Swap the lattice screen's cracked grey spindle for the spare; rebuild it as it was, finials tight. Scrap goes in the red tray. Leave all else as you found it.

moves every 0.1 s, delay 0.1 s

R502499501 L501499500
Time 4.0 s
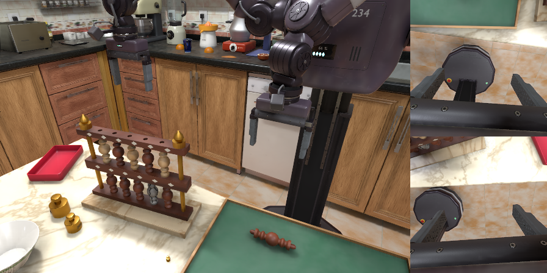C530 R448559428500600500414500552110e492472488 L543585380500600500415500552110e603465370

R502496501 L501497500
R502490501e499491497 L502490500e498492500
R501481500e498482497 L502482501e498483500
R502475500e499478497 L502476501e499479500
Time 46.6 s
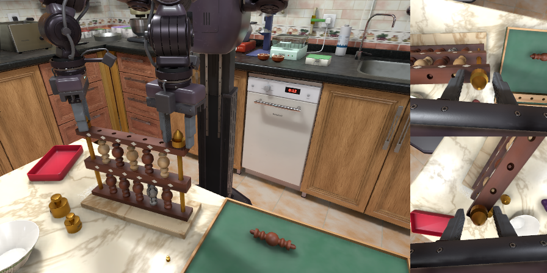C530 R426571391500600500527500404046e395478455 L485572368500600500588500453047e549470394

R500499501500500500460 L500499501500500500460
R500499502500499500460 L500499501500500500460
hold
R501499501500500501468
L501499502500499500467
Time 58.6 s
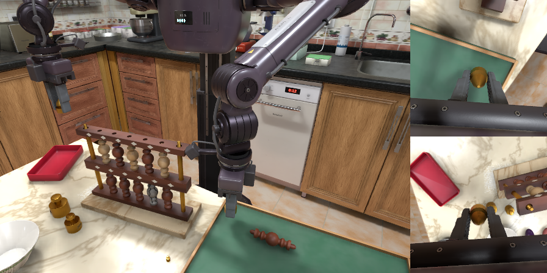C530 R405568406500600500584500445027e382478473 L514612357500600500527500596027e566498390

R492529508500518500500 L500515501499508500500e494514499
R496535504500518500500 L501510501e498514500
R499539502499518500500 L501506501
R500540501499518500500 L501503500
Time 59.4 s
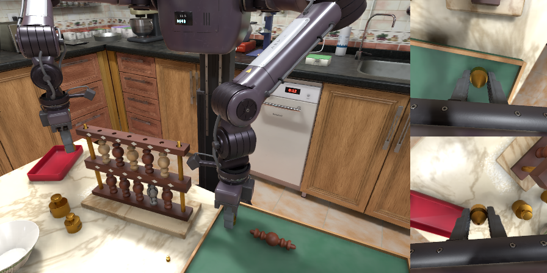C530 R402601409500600500541500409027e380495471 L514619357500600499536500593027e564504390

R501541501500518501500
R501540501500517501500
R501536501500514500500
R500528501499511500500
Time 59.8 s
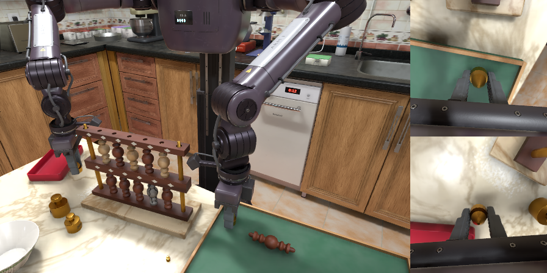C530 R402620409499600501515501401027e383506467 L514619357500600500536500593027e564504390

R500519501499507500500
R500511501
R501505500
R501502501500500500500
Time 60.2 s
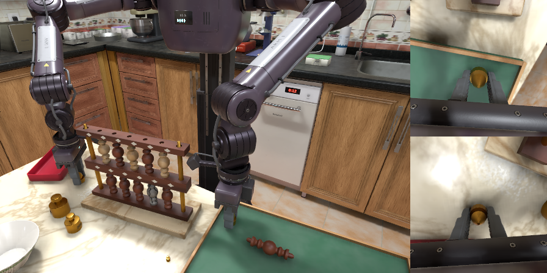C530 R402628409500600500507500400027e385512465 L514619357500600499536500593027e564504390

R501500501
hold
hold
hold
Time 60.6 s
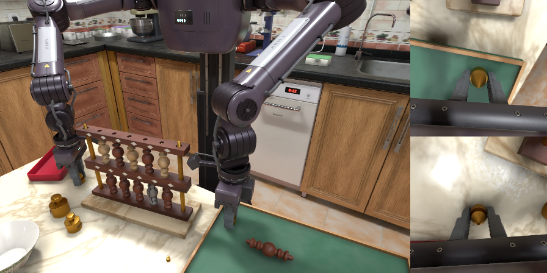C530 R402628409500600500506500400027e385512465 L514619357500600499536500593027e564504390

R501501501500500500520 L500500501500500500520
hold
hold
hold
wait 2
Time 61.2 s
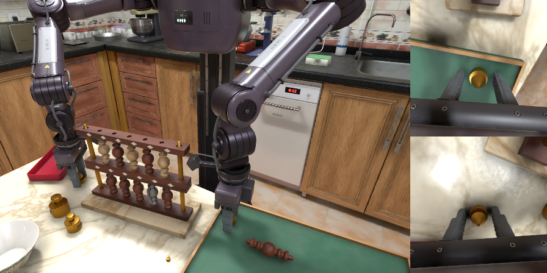C530 R402629409500600500506500400047e385513465 L514619357500600500536500593047e563504390

R500492501 L501492502
R500482501 L501482502
R502473500499501498500 L499473502501500503500
R504466498499503495500e493484506 L495468503502500506500
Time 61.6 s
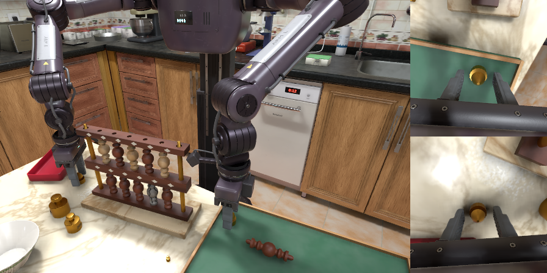C530 R402625409500600500507500400047e384511466 L514616357500600499536500593047e565502390

R508466496499505492508e494484506 L490469505504500510508
R511473493499508488500e495493508 L484476507505500514500
R512479492499509485500 L481483508506500517500
R512480491498509484500 L481486508507501518500
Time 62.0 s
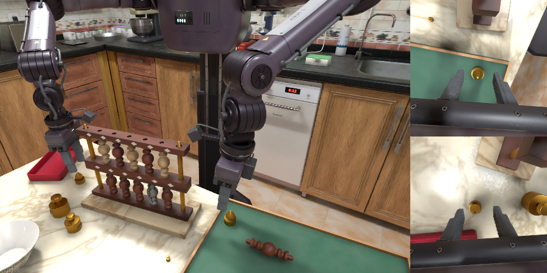C530 R405612406512599497498497400047e380505471 L509603359485599505536501593047e574497392

R513479490498509484500 L481485508507501518500
R513479490498510484500 L481484508506500518500
R513479490498510484500 L482484509506500517500
R512479491498509484500 L483484508506500517500
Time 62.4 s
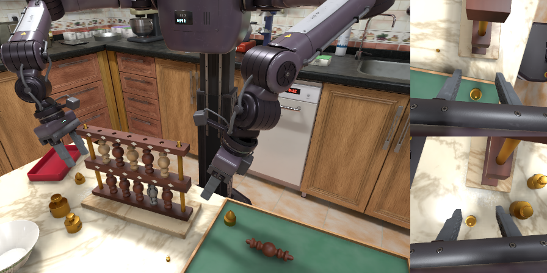C530 R410603401535593490483496402055e378505476 L500597362460590515537501593055e582500395

R512480490497509485500 L485487506505500514500
R512481491498509485500 L490491504504500510500
R510483493498507487500 L495495503502500506500
R506488495499505492500 L499497502
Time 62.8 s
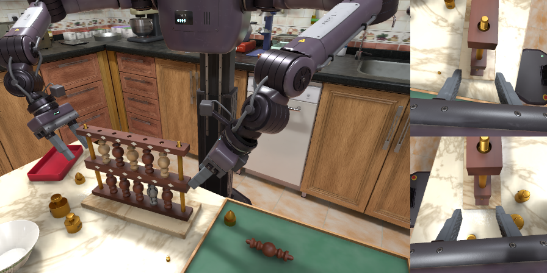C530 R416594397553582481468498405055e376507481 L494591365442579523537500593055e586503397

R503493497499503496500
hold
R501499501
hold
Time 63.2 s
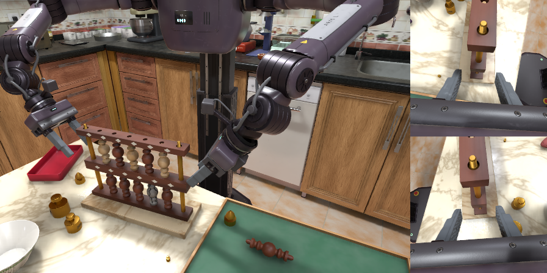C530 R417591395559578477463500407055e376508483 L494591365441577523536501593055e586503397

hold
R504503500 L497504502
R508508499 L493508503
R511513497500500499500 L489513504
R513516495 L486517504
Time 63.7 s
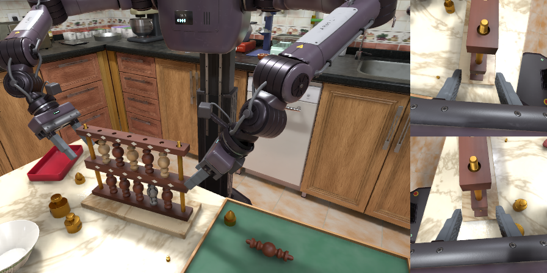C530 R419593394559577477464500407055e376509482 L492593365441577523536501593055e585504397

R513516495 L488516505
R511512496 L491512504e488504495
R507507499 L494507503
R504503501 L497503502500500500500
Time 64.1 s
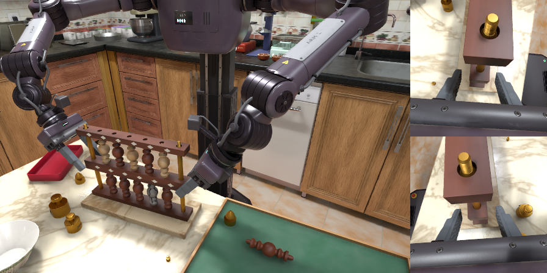C530 R424600391560577477464500407055e378513478 L487600367441577523537500593055e580507395

R502501501 L499501502
hold
hold
R501499501500500500460 L501499501500500500460
R501499501500500500460 L501499501500500500460
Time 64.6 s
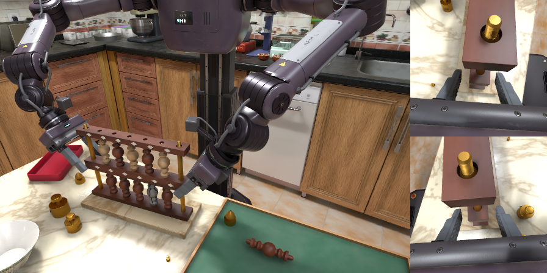C530 R425601391559577477464500407055e379514477 L486601367441577523537500593055e579508394

R500499501500500500460 L501499501500500500460
L500499501500500500460
L500499501500500500462
hold
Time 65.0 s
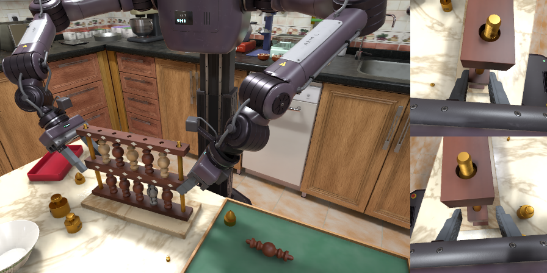C530 R425601391559577477464500407055e379514477 L486601367441577523537500593030e579508394

hold
R501499501500500500460
R501499501500500500468e501496495
Re501497495
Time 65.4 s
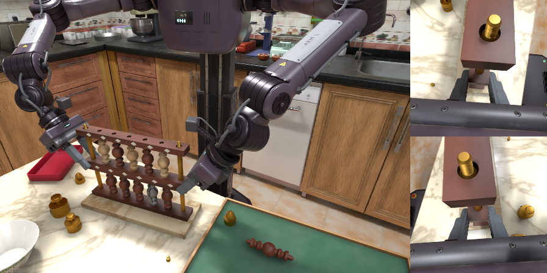C530 R425601391560577477464500407029e379514477 L486601367441577523536500593030e579508394

hold
R500498501 L500498501
R500496501 L500496501
R501492501 L500492501
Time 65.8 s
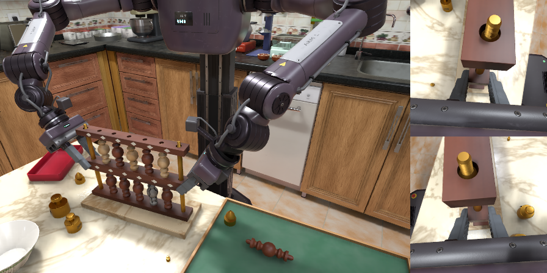C530 R425600391560577477464500407029e379513477 L486601367441577523536500593030e579508394

R501488501 L501488501
R501487501 L501487501
R500488501 L500489501
R500492502 L500492501
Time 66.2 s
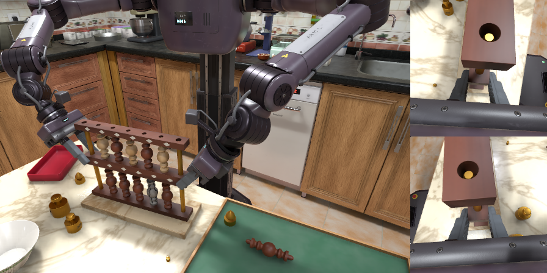C530 R425596391559577477464500407029e378511478 L486596367441577523536500593030e581506395

R500495501 L500494501
R500497501
hold
hold
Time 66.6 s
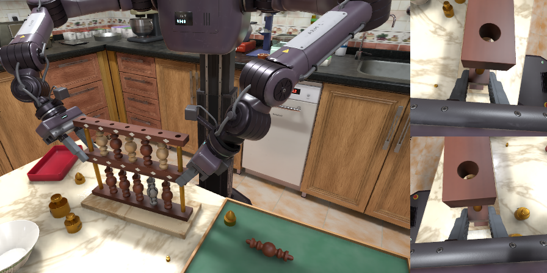C530 R425594391560577477464500407029e378511478 L486595367441577523536500593030e581505395

R501494501 L501494501
R501487501 L501487501
R500478501 L500478501
R501469502 L501470501
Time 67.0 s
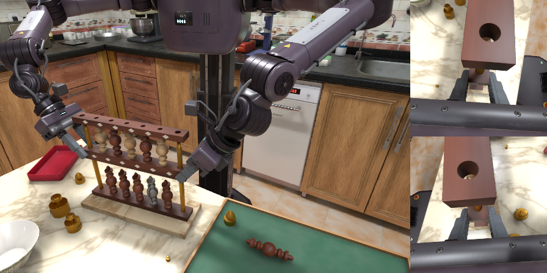C530 R425591391559577477464500407029e377510479 L486591367441577523536500593030e582504395

R501464502 L501465501
R500463501 L501463501e502483502
R500463501 L501463501
R500463502 L500464502
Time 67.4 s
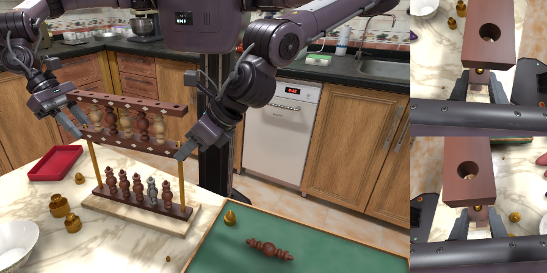C530 R425575391559577477464500407029e376504482 L486576367441577523536500593030e585498397

R499468507 L499468507
R496473514 L497473515
R492483527 L492482527
R489492537 L489492537500500500500
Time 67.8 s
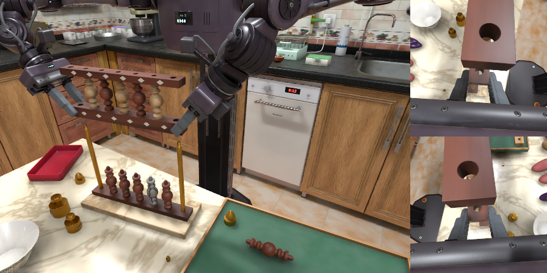C530 R423563395559577477464500407029e374500486 L485563371441577523536500593030e588494398

R488499542 L488499542
R488503542 L488503541e501502501
R489510537500500500500 L489510536
R491518530 L491518530
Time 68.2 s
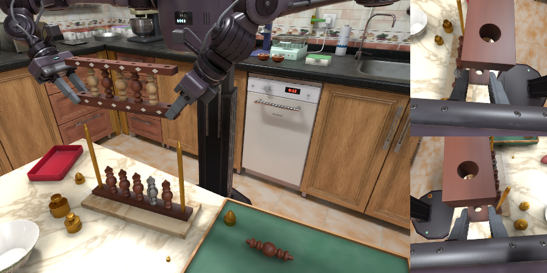C530 R418563414559577477464500407029e372500503 L480563389441577523536500593030e591495400

R493526523 L494527523
R496533518e499502509 L496533517
R497540513 L498540512
R498544509 L498545509e490517495
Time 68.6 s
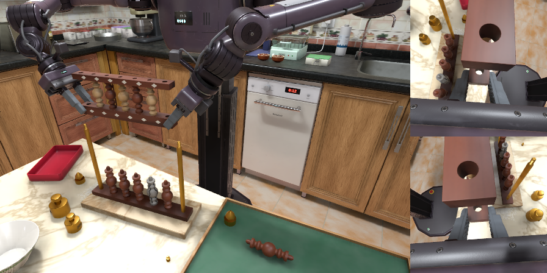C530 R416576423560577477463500407029e372501512 L477577399441578523536500593030e589499399

R499547507 L499547507e487518494
R499547507 L499547506e486522495
R499547507 L500548507e486522496
R500547507 L500547507
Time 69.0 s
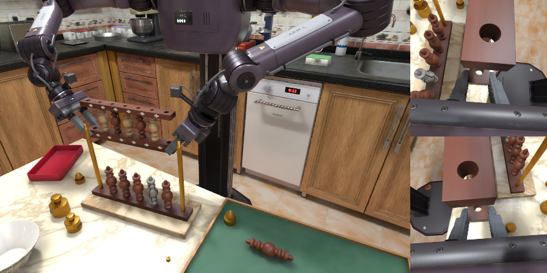C530 R414598426559577477463500407029e372505510 L476598401441577523536500593030e584508397

R500546506 L500546507
R499544506 L499544506
R499537505 L500538505
R500529504 L500529504
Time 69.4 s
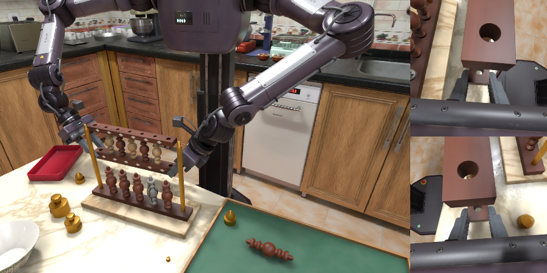C530 R414619428560577477464500407029e373513503 L475619404441577523536500593030e578519396

R501520503 L501520503
R501512502 L501512502
R501505501 L501506501e493502498
R501502501 L501502500
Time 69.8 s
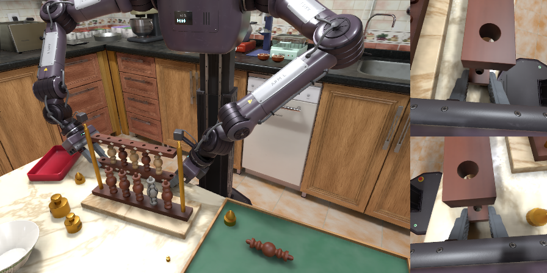C530 R414627429559577477464500407029e374517500 L475627405441577523536500593030e574525397

hold
L501500500
hold
hold
R501500500500500501521 L501501500500500500521
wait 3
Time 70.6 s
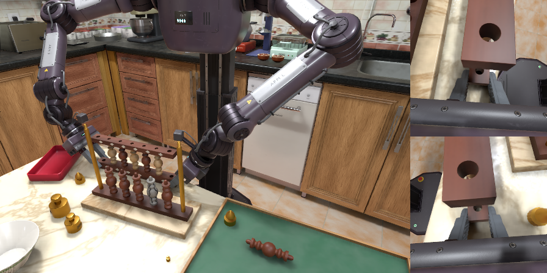C530 R414627429560577477464500407029e374518499 L475628405441577523537500593030e573524396

R501500500
hold
R497495502 L503499503500500500500
R491486504 L505496502
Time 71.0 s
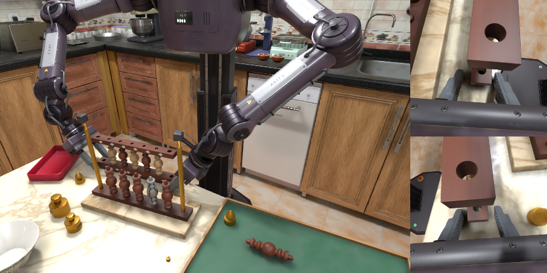C530 R414628429559577477464500407050e374518499 L475628404441577523536500593051e573524396

R486477506500497502486 L509489499
R485470508500494504500 L514482496
R487468507501491506500 L519477493
R492470505501488509500 L521474492
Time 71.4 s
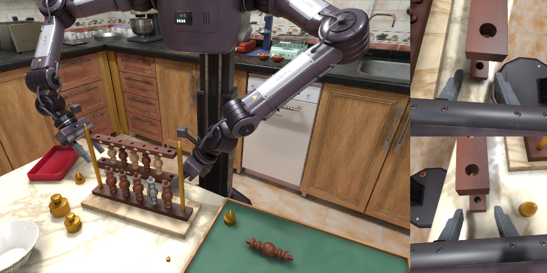C530 R408619431558579479468499405047e373512504 L478623403441577523536500593051e578521397

R495472504501486511500 L522474490501500501490
R496472504502486512500 L523474489
R497472503501485512500e499486491 L523474489
R498474503501485511500e500485489 L522474489500500501500
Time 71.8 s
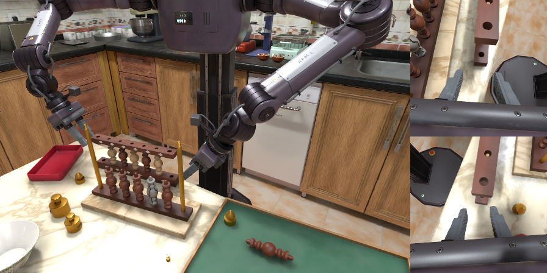C530 R404606433547588492487497401036e372506505 L488612399440577523536500593051e589513400

R501476501500486511500 L522474489
R506480497499487512500 L522474488
R514484492497487512500 L522475487501501501500
R522489488496487511500 L521476487501501502500
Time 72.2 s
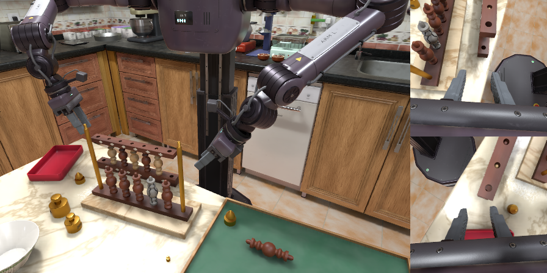C530 R405596433532595500509497400036e372501501 L497600393439576523536500593041e598507405

R528493484494488511500 L518477486
R532495481492488512500 L513478486
R534496480492488512500 L507479484e500491498
R534497480492488511500 L501481482500500501500e495491495
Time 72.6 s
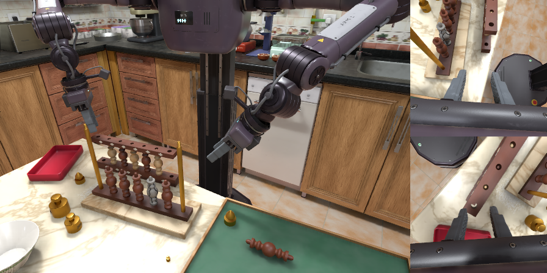C530 R416592426514599496530492405036e373499490 L505590386438575524536500593041e603503410

R534497480492488511500 L495484480
R534497480492488511500 L489487480
R534497480492489511500e526494454 L483488479
R534496480491489511500e530494453 L479489477
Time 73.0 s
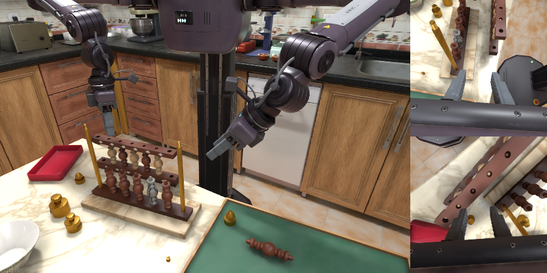C530 R431591416498599486548489413036e380499471 L503583377438574524536500593041e600500407

R534495480491488512500e536492455 L479491479
R535495480492488511500e543484456 L481492482500500500500
R535495480492488511500e550477459 L486494487
R535495480492488511500e554481464 L491496493
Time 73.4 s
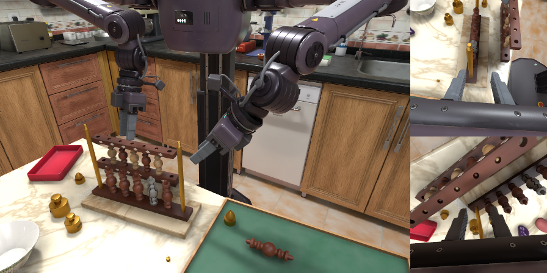C530 R446589406484595472565489425036e395493451 L494579368438574525537500593041e591499400

R535495480492488512500e556483470 L496497497
R534495481492488512500e556489476 L498499500
R531497480491488511500e548497483 L499499501
R525503480491488510500
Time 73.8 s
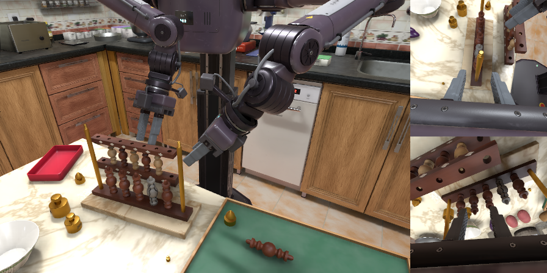C530 R462587396474587458579494440036e420486437 L492578365438574524537500593041e588498398

R516511480491488509500
R507518480490487507500e516518494
R501520484491489505500e504520497
R496517490493492503500e494521498
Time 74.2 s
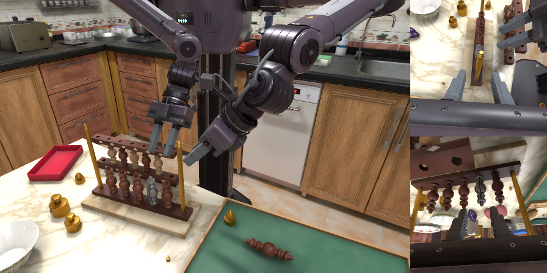C530 R469592386472576441590500456036e433490432 L492578365438574524536500593041e588498398

R496511495496495502500e491516501
R497504499e494508501
hold
hold
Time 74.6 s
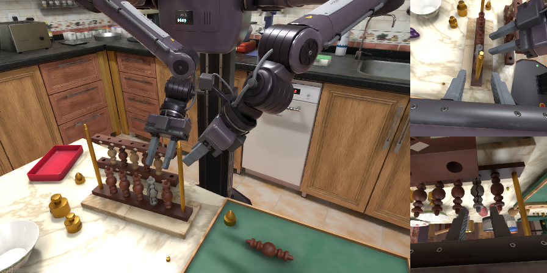C530 R468597382474571434593500463036e431497432 L491578365438574524536500593041e588498398

hold
hold
hold
R498500502 L498499502
R498500502 L498498502
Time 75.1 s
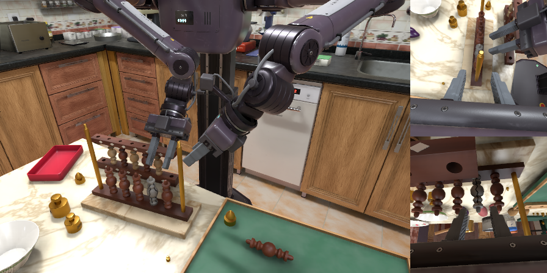C530 R468597382474571434593500463036e431497432 L491578365438574524536500593041e588498398

hold
hold
hold
R499502499 L498500502
R498504496 L496501502
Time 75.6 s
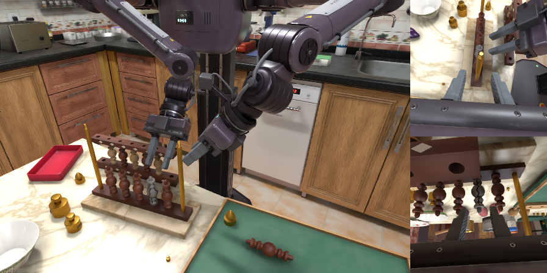C530 R468597383474571434593500463036e431497432 L491578365438574524536500593041e588498398

R497508492e495510501 L493503503
R495511489e492514501 L491504505
R495511489e494512501 L489505506
R496510491 L488504506
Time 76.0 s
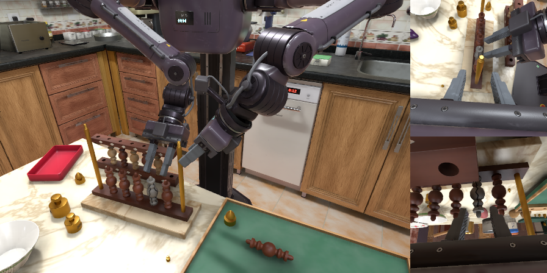C530 R467601379474571434593500463036e429500433 L489580366438574524536500593041e587499397

R497508493 L489504505
R498506495e497507500 L491504505
R498503497e493508501 L493503504
R498502499e493507501 L495501503
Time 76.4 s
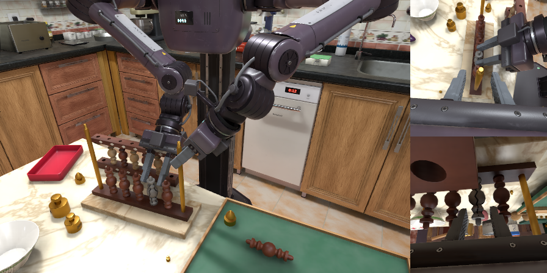C530 R465605375474571434593500463036e428504433 L484582368438574524537500593041e584501396

L498500502
hold
hold
R500499501500500500464 L500499501500500500460
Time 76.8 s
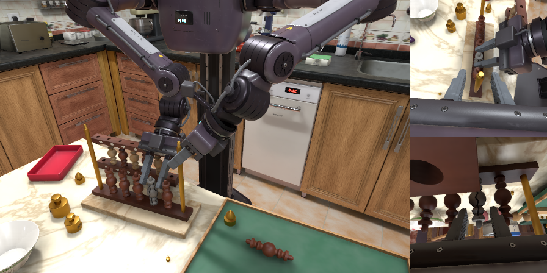C530 R465606374474571434593500463036e427506433 L483583368438574524536500593041e583501396

hold
hold
L499499502
hold
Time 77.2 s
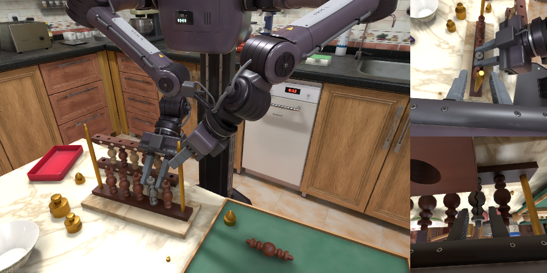C530 R465606374474571434593500463025e427506433 L483582368438574524536500593029e583501396

hold
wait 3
L500501501
R499498502 L500503501
R499496502
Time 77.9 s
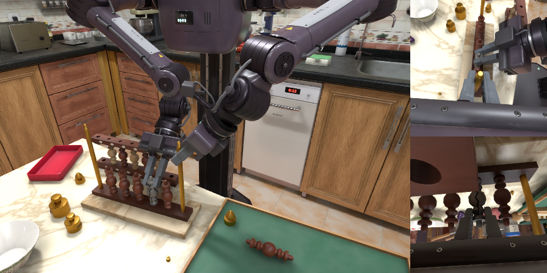C530 R465606374474571434593500463018e427506433 L483582368438574524536500593011e583501396

R500495502
R500493501500500500500
R500492501
R500492501
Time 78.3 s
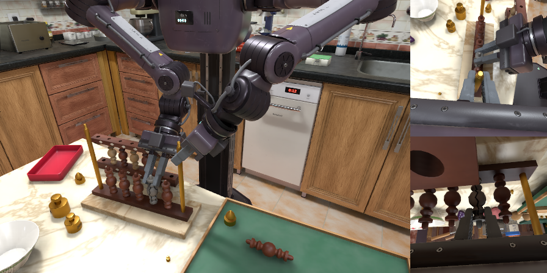C530 R465605374474571434593500464018e427505433 L483582368438574524536500593011e583501396

R499491501
R499488501
R499487501
R500488501
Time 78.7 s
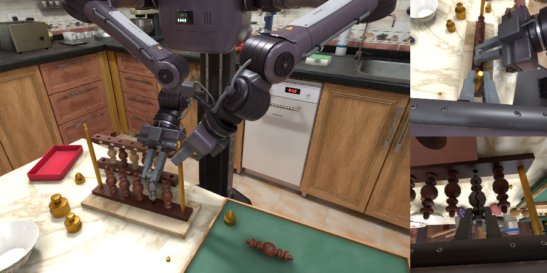C530 R465600374474571434593500464018e425503434 L483582368438574524536500593011e583501396

R500491501
R499495501
hold
hold
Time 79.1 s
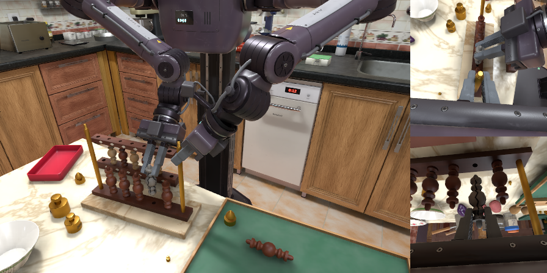C530 R465597374474571434593500463018e424501434 L483582368438574524536500593011e583501396

R500500501
hold
hold
L500503501500500500525
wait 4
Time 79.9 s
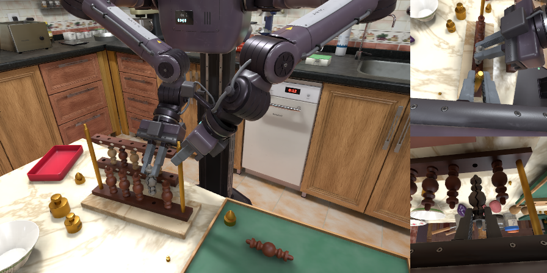C530 R465597374474571434593500463018e425501434 L483583368438574524536500593018e583501396

hold
R499495505500500499500 L501498503
R499489509500502497500 L502497501
R499480514500505495500 L505495499
